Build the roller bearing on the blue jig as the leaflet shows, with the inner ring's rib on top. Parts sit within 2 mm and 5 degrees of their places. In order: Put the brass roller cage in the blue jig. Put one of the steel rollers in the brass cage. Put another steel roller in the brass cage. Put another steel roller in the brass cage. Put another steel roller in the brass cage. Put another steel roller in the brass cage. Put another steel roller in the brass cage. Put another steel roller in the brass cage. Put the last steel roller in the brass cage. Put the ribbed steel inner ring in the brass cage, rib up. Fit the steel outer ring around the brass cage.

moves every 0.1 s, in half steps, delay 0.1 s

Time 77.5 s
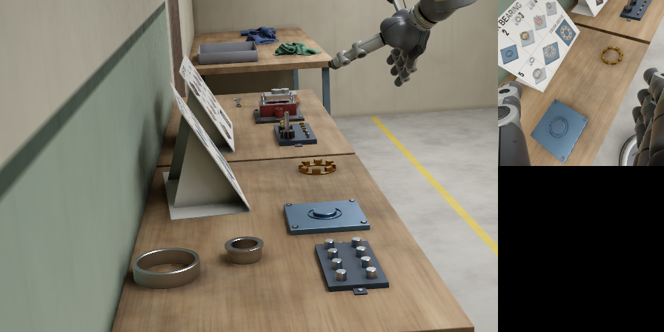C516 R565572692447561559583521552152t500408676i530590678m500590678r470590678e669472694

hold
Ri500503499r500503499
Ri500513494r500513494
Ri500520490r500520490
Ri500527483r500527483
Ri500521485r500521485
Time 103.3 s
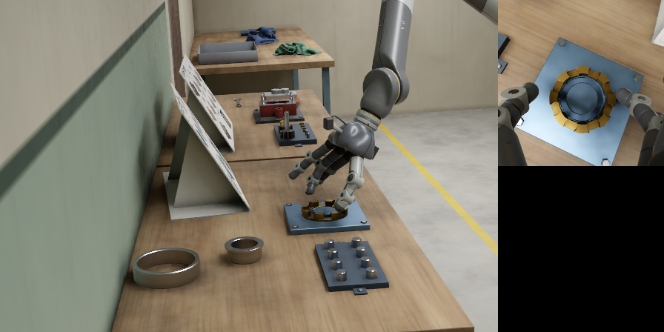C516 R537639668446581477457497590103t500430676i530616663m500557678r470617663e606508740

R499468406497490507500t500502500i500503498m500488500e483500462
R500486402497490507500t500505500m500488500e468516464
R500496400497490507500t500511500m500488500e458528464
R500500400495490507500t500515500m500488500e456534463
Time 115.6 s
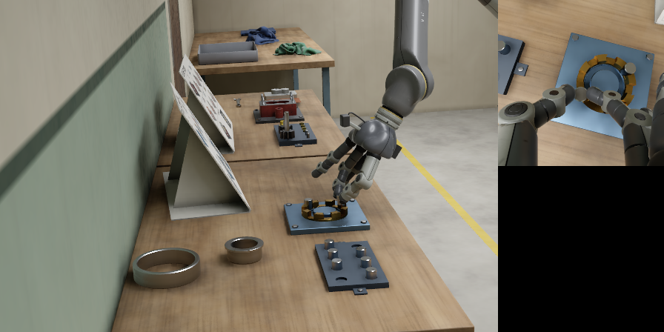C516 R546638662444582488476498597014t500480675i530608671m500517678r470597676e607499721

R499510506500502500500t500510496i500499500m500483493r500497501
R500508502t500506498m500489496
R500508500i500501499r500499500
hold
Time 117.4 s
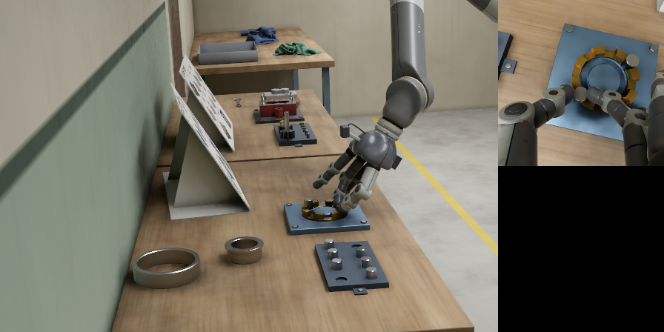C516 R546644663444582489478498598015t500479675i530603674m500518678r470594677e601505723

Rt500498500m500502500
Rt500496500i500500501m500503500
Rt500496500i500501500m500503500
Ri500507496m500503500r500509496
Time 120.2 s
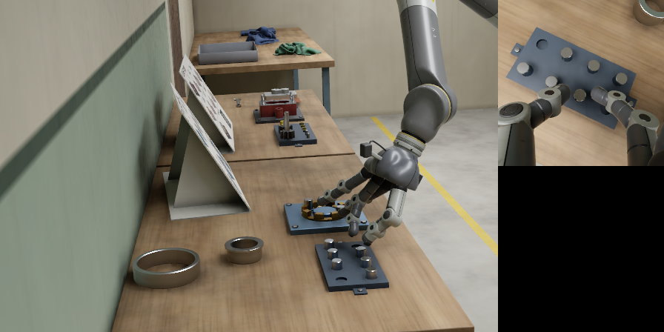C516 R549641608447582477457498590026t500474676i530625657m500524678r470624657e595510688

hold
hold
R500516500
R500530500
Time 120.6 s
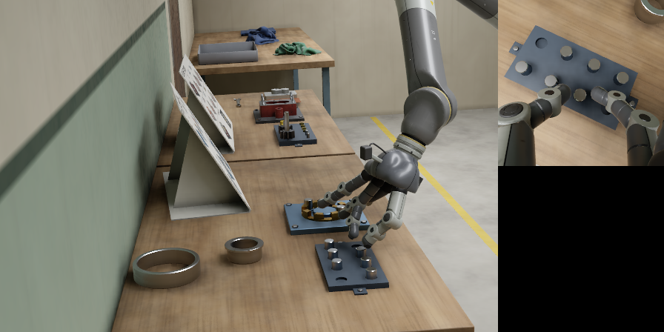C516 R549641608447582477457498590026t500474676i530625657m500524678r470624657e594510688

R500530500
R500520500t500504500m500495500
R502512500t500505500m500494500
Rm500494500
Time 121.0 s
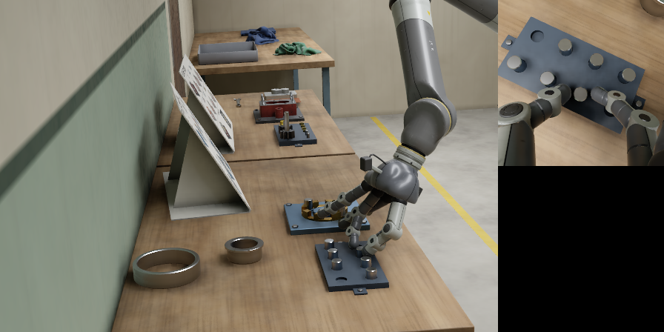C516 R549647608447582477457498590025t500475676i530625657m500523678r470624657e591515687

R500502500t500505500m500494500
Rt500501500m500498499
Rt500506498i500498501m500490496r500497502
Rt500512495i500495505m500480491r500494505
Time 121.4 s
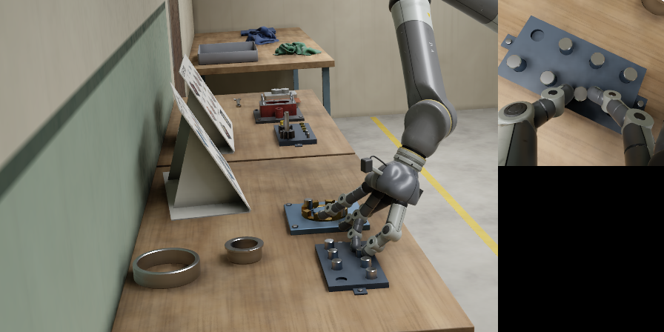C516 R549648608447582477457498590017t500478676i530625657m500518679r470624657e591516687

R500500502t500517493i500493506m500474488r500492506
R499486508i500492506r500492506
R495468515500504500500t500514495i500492506m500478491r500492506
R484460542500510500500t500509497i500492506m500486495r500492505
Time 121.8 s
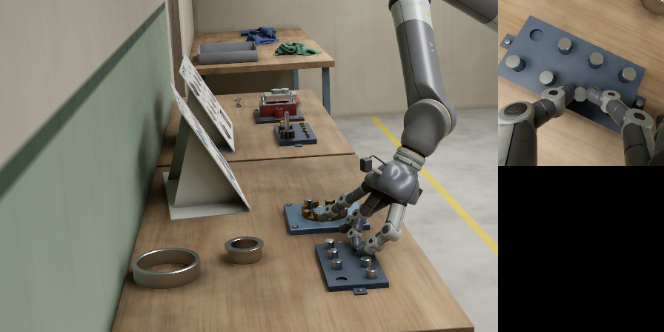C516 R549647608448582477457498590014t500479675i530617663m500516678r470616663e592514688

R475464571500516500500t500508497i500492505m500488495r500492505e523464541
R467472587500520500500i500492505r500492505e522468547
R467476591500522500500t500510497i500492505m500485494r500494504e523470543
R467480591500522500500t500512496i500492505m500482493r500494504e521474539
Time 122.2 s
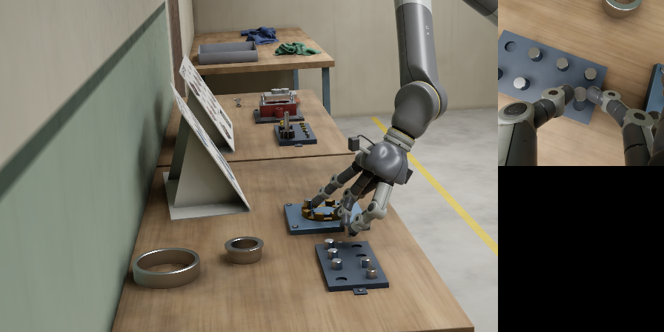C516 R544639622445582483468498595015t500479675i530607670m500517678r470607669e597507695

R467482591502522500500t500513495i500493504m500479491r500493504e520476536
R466484593502522500500t500515494i500496502m500477490r500493504
R466488593500522500500t500516493m500475488r500493503
R465500589500522500500i500499500
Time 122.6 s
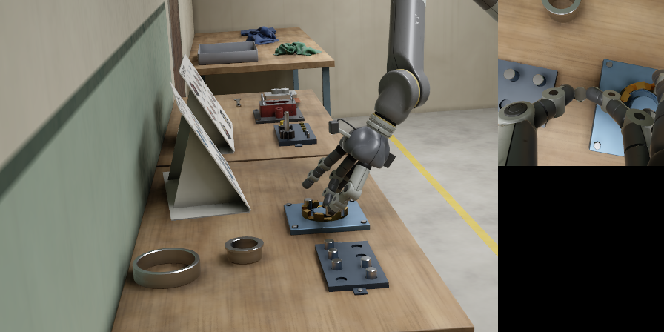C516 R536635642443582492484498599014t500480675i530599675m500517678r470599674e601501704

R468512582502520500500t500514495i500498501m500478491
R476518561502514500500t500509497i500497501m500486495r500499501
R487516536500508500500t500507498i500497501m500489496
R495512517
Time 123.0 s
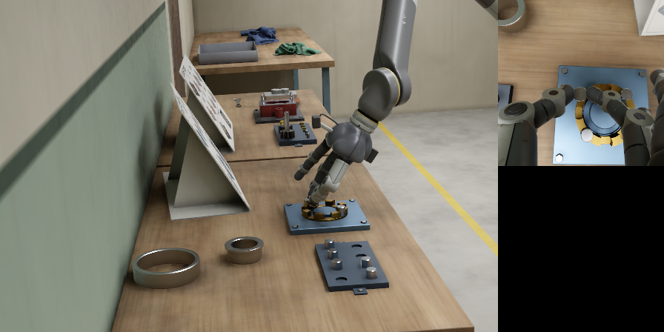C516 R530637660443582500498498600014t500480675i530597676m500517678r470594676e602501709

R499510504i500499500e493512507
R500508500e493510505
R500508500e494508501
Re494504499
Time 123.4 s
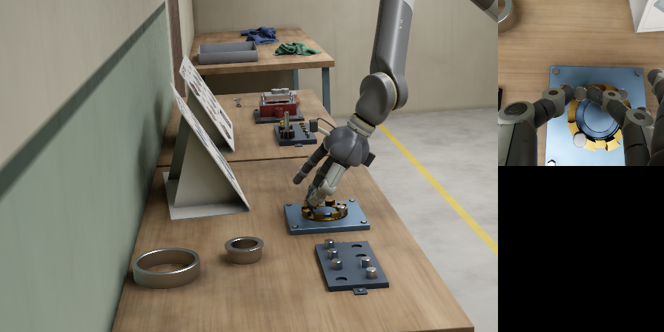C516 R529639662443582501499498600015t500479676i530594676m500517678r470594677e600503711

hold
hold
hold
R502502500
R502506500
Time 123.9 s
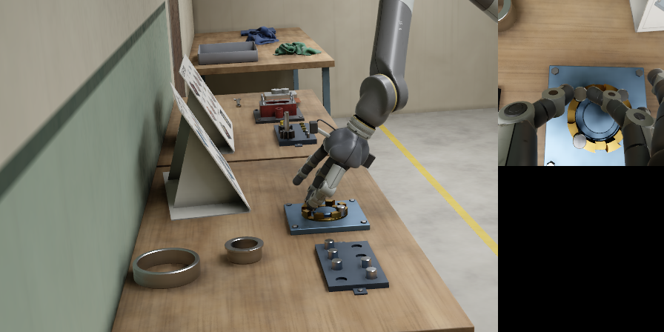C516 R529640662443582501499498600015t500479676i530594676m500517678r470594677e600504711

R502508500
R500508500
R500508500
R500508500
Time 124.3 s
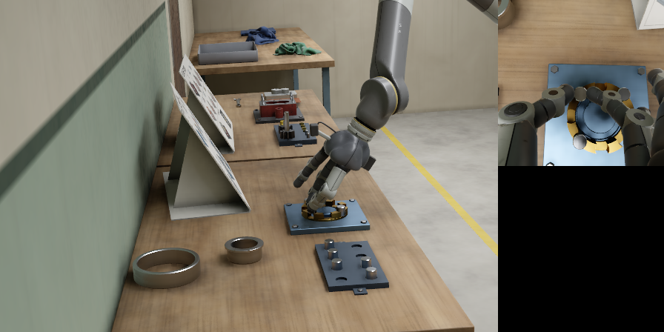C516 R529642662443582501499498600015t500479676i530594676m500517678r470594677e599505711

R500508500
R500506500
R500504500t500504499m500494498
R500506500t500501500m500500501
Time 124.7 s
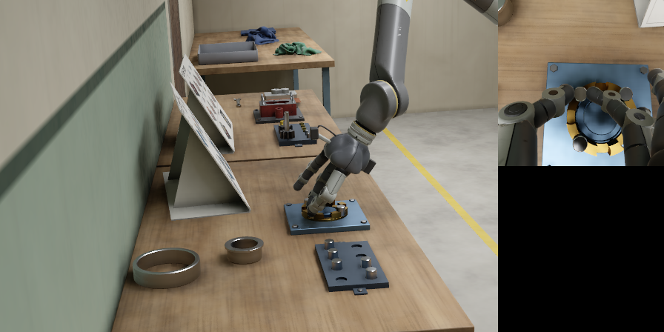C516 R529643662443582501499498600015t500479676i530594676m500517678r470594677e597506711

R500506500t500499500m500501500
R500500500t500497500m500503500
Rt500496500m500504500
Rt500496500i500509496m500506500r500509496
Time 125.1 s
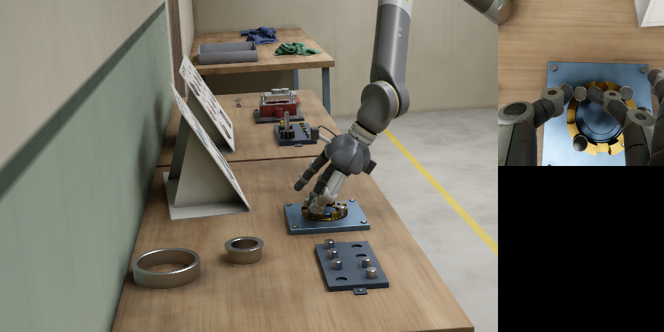C516 R529644662443582501499498600019t500477676i530594676m500519678r470594677e597506711

Rt500498500i500519490m500504500r500515492
Ri500520488r500522487
Ri500516489r500520486
R500498500i500512490
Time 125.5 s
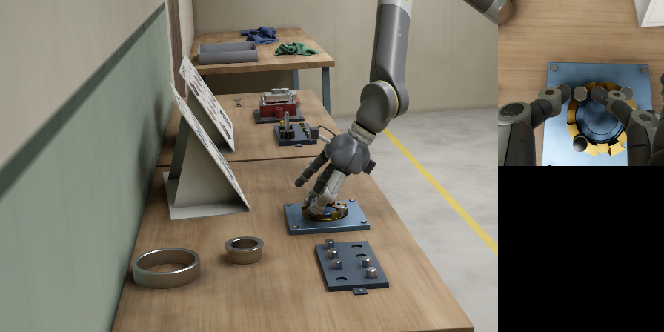C516 R529644662443582501499498600027t500474676i530611668m500524678r470609669e597506711

R501488494500496500500i500509493
R503474486500492502500r500503497
R505466474499482506500i500503498
R507464461500470508500r500503497
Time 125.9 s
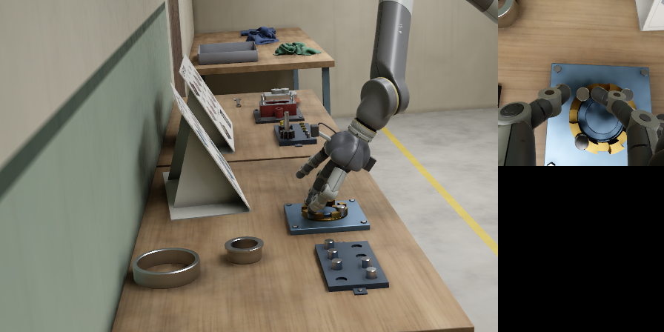C516 R529641660442581499496498600027t500474676i530624658m500524678r470618663e599504711

R506470456499466508500
R506478454497466507500r500505496
R506486454496466509500r500506495
R505494454496466509500r500506495
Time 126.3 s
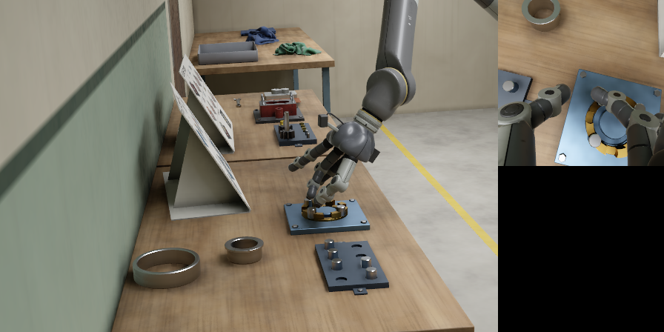C516 R531634651439578485473498596027t500474676i530624657m500524678r470616664e602501713

R505498454495466507500r500505496
R505500454495466507500r500505496
R505502454494464509500r500505496
R505504454492464509500
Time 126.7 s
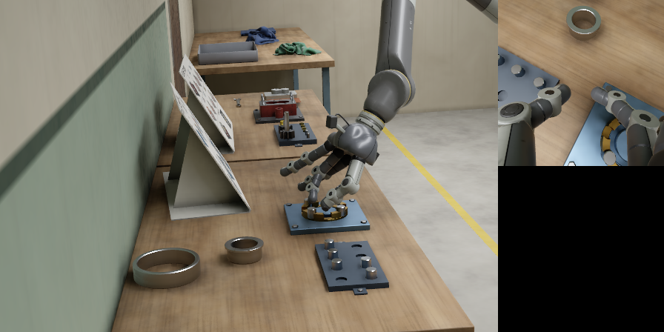C516 R532633640441574467449498586027t500474676i530624658m500524678r470622659e600506719

R505508454493466507500
R505514454493466507500
R505522454491464506500
R502526458491466504500
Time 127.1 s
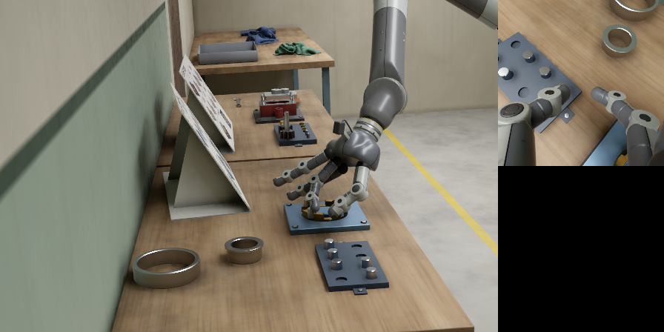C516 R534635629448569449428497570027t500474676i530624658m500524678r470625657e595515727

R502530468493476503500
R502532478496484501500
R502522490496492501500
hold
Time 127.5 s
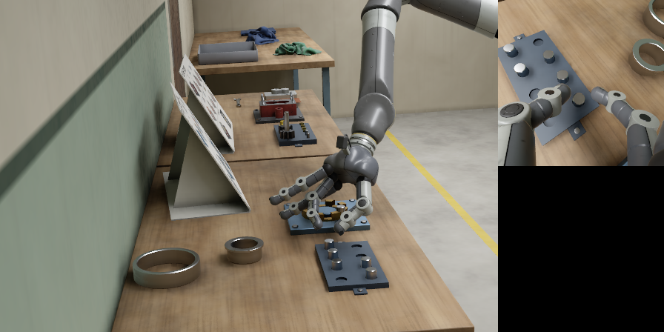C516 R534641621457565437416498555027t500474676i530624658m500524678r470625657e589529733

hold
hold
R498516498
R498530500
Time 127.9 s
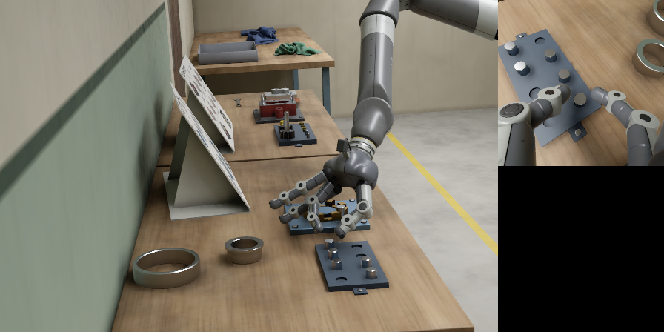C516 R534642621458564436416498554027t500474676i530624658m500524678r470625657e589531734

R500530500
R502522500t500505500m500496500
R502512500t500506500m500495500
R500506502t500506500m500495500
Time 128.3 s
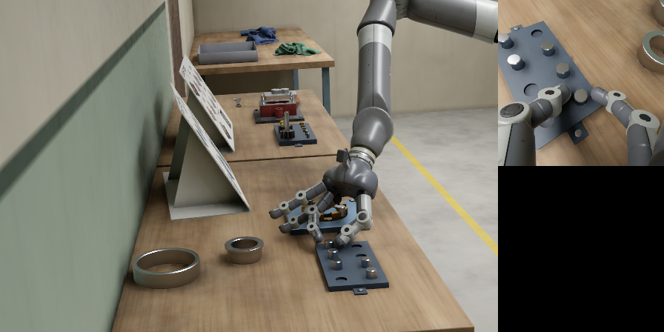C516 R534648621458564436416498554025t500475676i530624658m500523678r470625657e586537735

Rt500506500m500495500
Rt500502499m500499499
Rt500507497i500499501m500489496r500497503
Rt500513494i500495504m500480491r500493506
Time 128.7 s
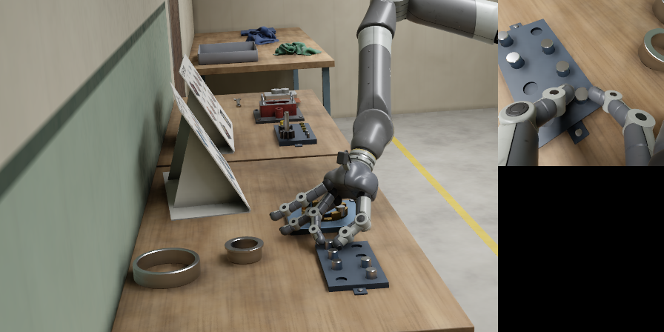C516 R534648621458564436416498554017t500479677i530624658m500520679r470625657e586538735

R500498500t500512495i500490508m500482493r500493506
R499482506t500507497m500489496r500492506
R496466520500496500500i500492506r500492506
R490460551500492500500t500508497i500492505m500488495r500492506
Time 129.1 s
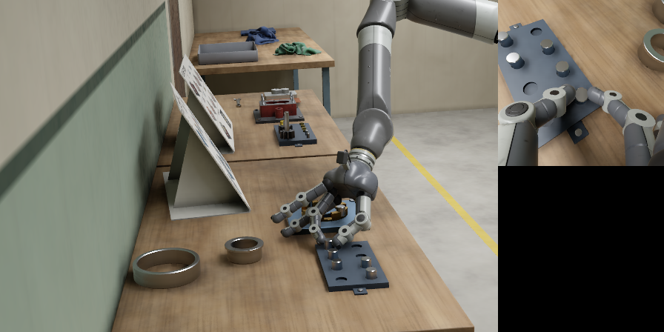C516 R534647621458564436416498554015t500481676i530616664m500518678r470617663e587536735

R485464581500488500500i500492505r500492505
R480472598500486500500i500492505r500492505
R479476604500484500500t500510496i500492505m500485494r500493504
R479478604500482500500t500511496i500492505m500482493r500493504
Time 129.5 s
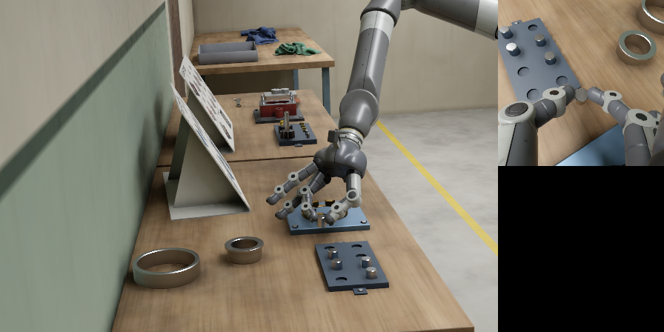C516 R531640637462564433412498547015t500480675i530606670m500518677r470607670e596532748

R479480604498484500500t500513495m500480492r500494503
R479492604498484498500t500515494i500497501m500478490r500495502
R480506598500484498500t500516493i500499500m500475489r500496502
R484514574500488500500i500499500r500496502
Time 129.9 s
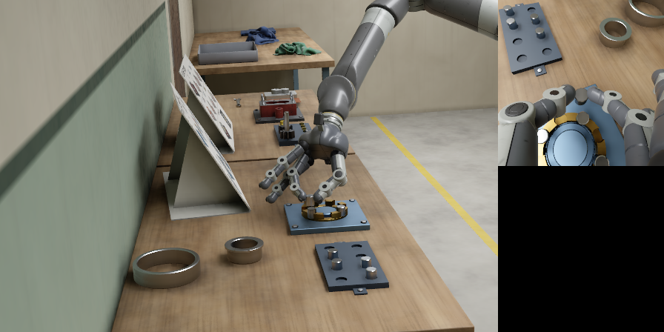C516 R527636660471564429407498536014t500481675i530599675m500518677r470599674e606535764

R491516547498494500500i500497501
R496514522t500513495m500478491r500497501
R497510507500498500500t500511496i500497501m500481493
R500510500t500506498i500497501m500489496r500498501
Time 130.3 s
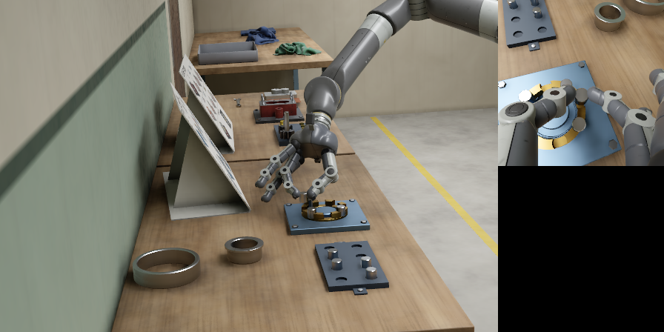C516 R525639671475564427405498531014t500481675i530596676m500518677r470595676e610541770

R500510500i500498501r500499500
hold
Ri500501500r500501500
hold
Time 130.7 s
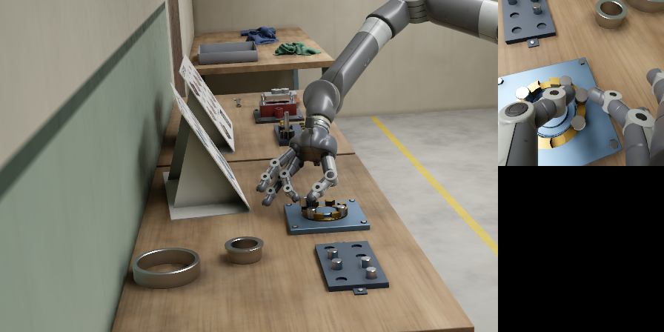C516 R524641672476564427405498530015t500481675i530594677m500518678r470594677e609543770

hold
R500500498502500500500
R500502498
R502504498504500501500
R502504498
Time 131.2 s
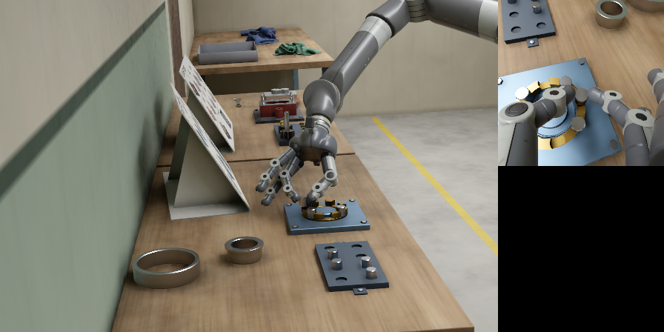C516 R524641671476565428405498530015t500481675i530595677m500518678r470595677e609542769

R502504498502500500500
R502508498
R500510500
R500510500
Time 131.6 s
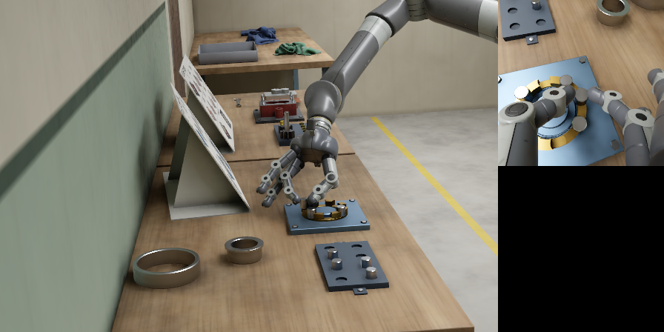C516 R525642671475566429405497530015t500481675i530595677m500518678r470595677e608541768

R500510500
R500508500
R500500500t500503499m500494498
Rt500499500m500499500
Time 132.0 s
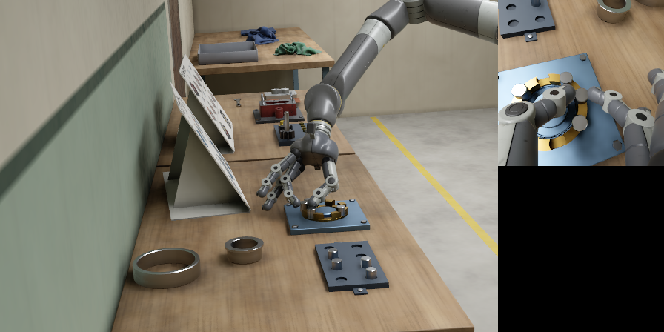C516 R525644671475566429405497530015t500481675i530595677m500519678r470595677e608543769

Rt500498500m500501500
Rt500497500m500503500
Rt500496500m500504500
hold
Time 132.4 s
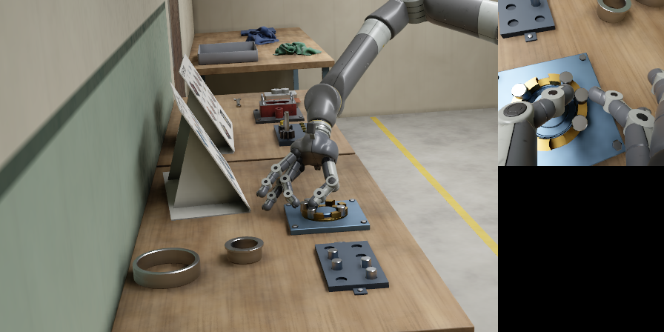C516 R525644671475566429405497530019t500478676i530595677m500521678r470595677e608543769

Rm500501500
hold
Rt500499500i500510495r500510495
R505488495t500499500i500517491m500501500r500517491
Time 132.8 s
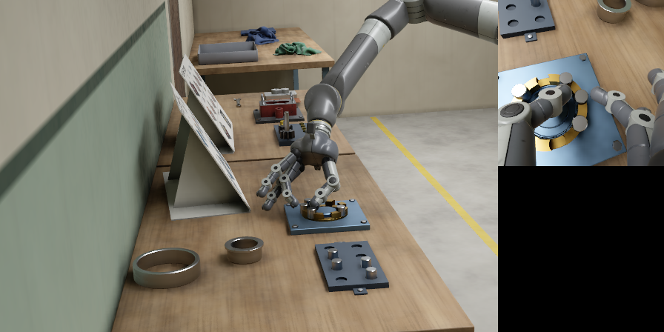C516 R525644671475566429405497530025t500475676i530595677m500523678r470595677e608543769

R512472490502500500500t500499500i500522486r500521487
R528454473t500499500r500517488
R545442454504502499500i500513490r500513490
R561450436507502497500r500508493
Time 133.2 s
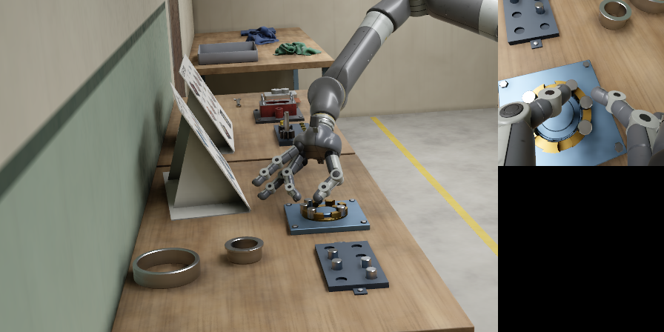C516 R528638668475566429405496530026t500474676i530616664m500524678r470616665e609537767

R571470426507500497500i500505496
R566488417507500497500i500502498r500503497
R553496410507502497500r500505496
R537498399507502497500
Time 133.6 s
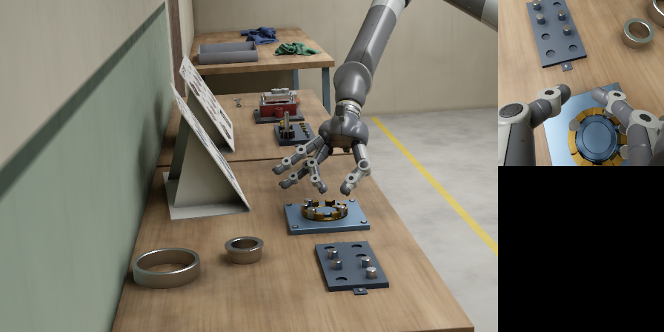C516 R542631653475570433405496531027t500474676i530624658m500524678r470621661e609520757

R520498394507502497500r500503497
R510498392509502496500
R506500393509502496500
R506498393509502498500
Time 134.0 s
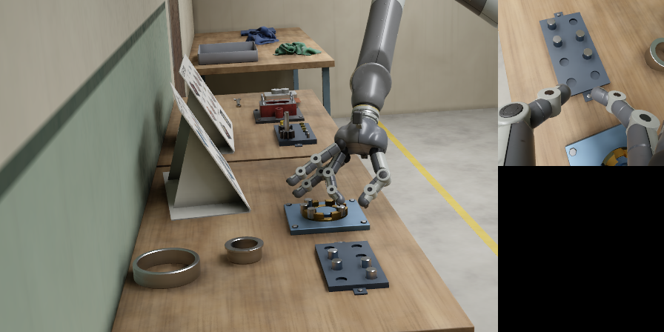C516 R547631630476574438406497533027t500474676i530624657m500524678r470625657e601510733

R505498399506502499500
R504498401506502499500
R504500405509502498500
R504508405509502498500
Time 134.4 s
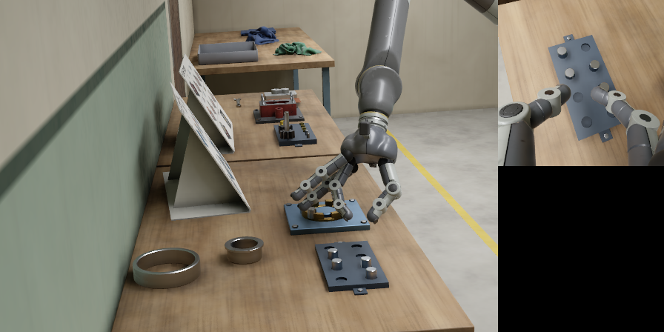C516 R548631607477578442406498534027t500474676i530624657m500524678r470625657e598505707

R504524405506502499500
R504540415506502499500
R503544442
R504538470502500500500
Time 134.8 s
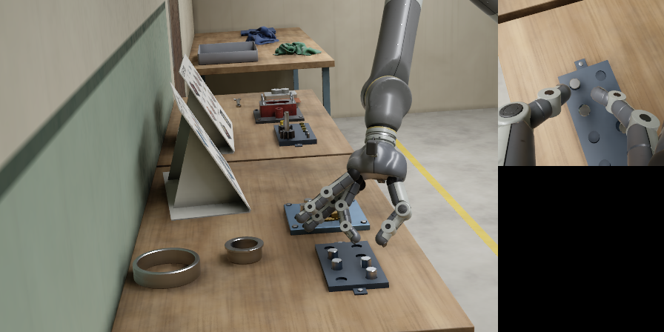C516 R549636587478581446406498535027t500474676i530624657m500524678r470625657e599507681

R501520492
hold
hold
R500500502
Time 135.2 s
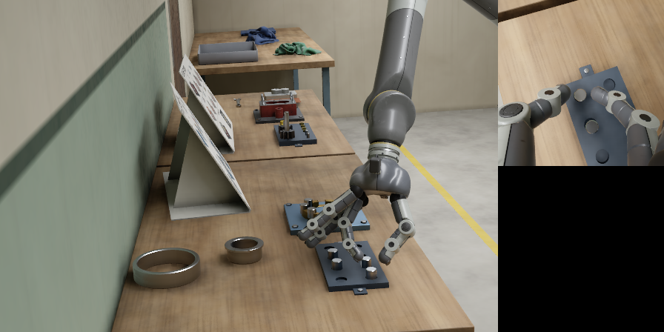C516 R550641583478582447406498535027t500474676i530624657m500524678r470625657e597510676

hold
hold
R500500502
hold
hold
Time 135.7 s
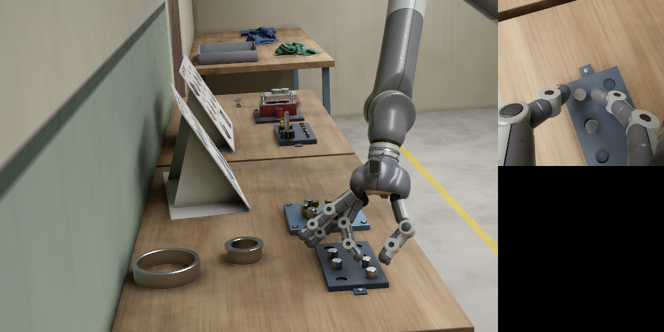C516 R549641583478582447406498535027t500474676i530624657m500524678r470625657e597510676

hold
R500516500
R498532498
R498532498
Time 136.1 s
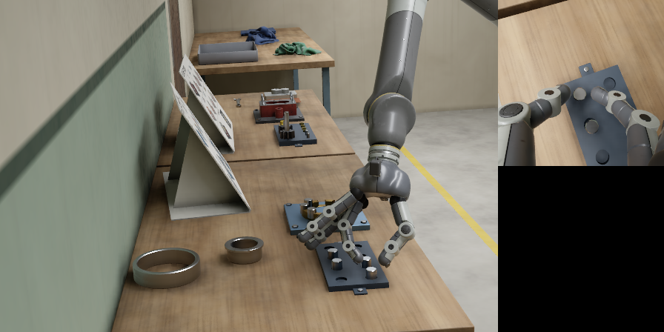C516 R549644583478582447406498535027t500474676i530624657m500524678r470625657e596511676

R500522500t500504500m500496500
R502512502t500505500m500495500
R500506502m500495500
Rt500505500m500495500
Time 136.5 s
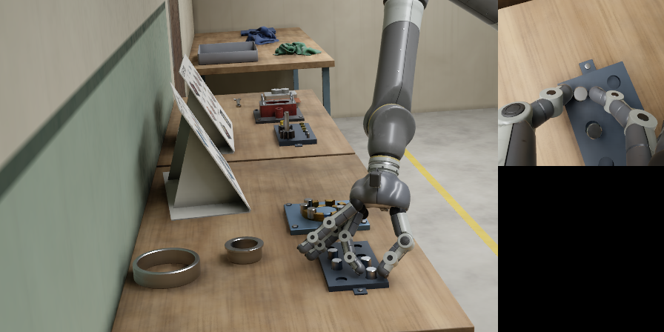C516 R549648583478582446406498535020t500477676i530624657m500520678r470625657e594515675

Rt500505500m500495500
Rt500503499m500495498
Rt500508497i500495504m500486494r500495505
R500502500t500515493i500493506m500477489r500493506
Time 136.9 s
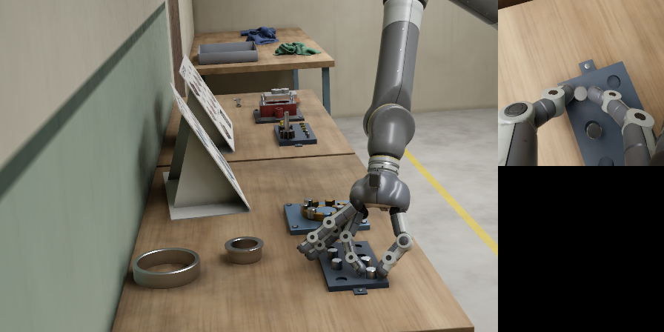C516 R549648583478582446406498535016t500478676i530624657m500518678r470625657e594515676

R499486506t500517493i500492506m500475489r500493506
R499468516502502500500t500517493i500492506m500475489r500492506
R500458545502506500500t500515494i500492506m500478490r500492506
R501460571500506500500t500510497i500492505m500485494r500492506
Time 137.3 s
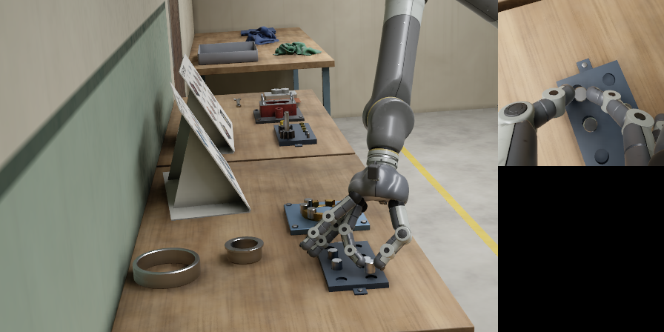C516 R549643585478582447407498536014t500480675i530615665m500517677r470615665e595513677

R499470591500508500500t500507498i500492505m500488496r500492505
R498480597500508500500t500509497i500492505m500485495r500492505
R500488598500508498500t500512496i500492505m500482493r500493504
R500490600500510498500t500513495i500492504m500480491r500493504
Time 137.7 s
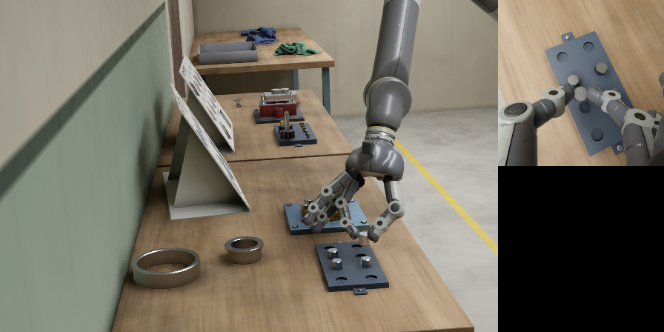C516 R549638605474582449409497542015t500479676i530605671m500517678r470605671e599504691

R499492602500510500500t500515494i500492504m500477490
R500492600500510500500t500513495i500494503m500480491r500496502
R498492599498508500500t500515494i500496502m500477490r500497501
R498490599498508498500t500516493m500475488
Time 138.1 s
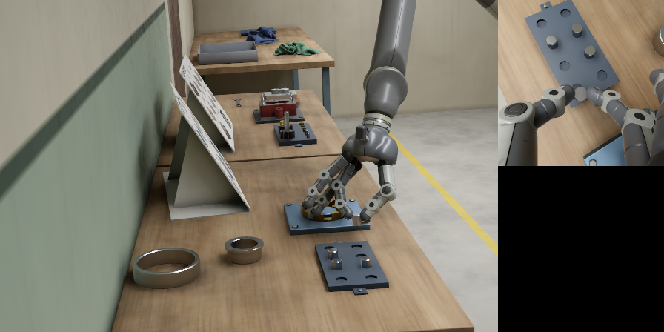C516 R549636627470582451413497549014t500480675i530596676m500517678r470599675e602501709

R499490602500510498500r500497501
R500492600500510500500r500497501
R500494600500510500500
R497498601500508500500
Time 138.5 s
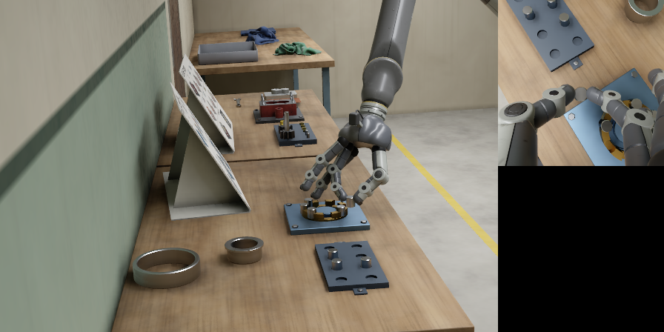C516 R548634650467582453417498555014t500480675i530595676m500517678r470595676e609499726

R499510593500508500500t500513495m500478490
R499522583500508498500t500515494m500476489
R499524559500506498500t500513495m500478490r500499500
R500518535500504500500t500508497i500498501m500486494r500498501
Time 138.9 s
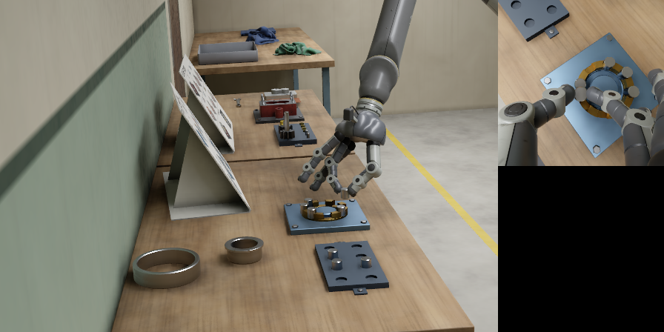C516 R548636669464582455420498560014t500480675i530595676m500517678r470595676e615501741

R499512514t500506498i500499500m500489496r500499501
R499510504
R500510500
R500508500i500501500
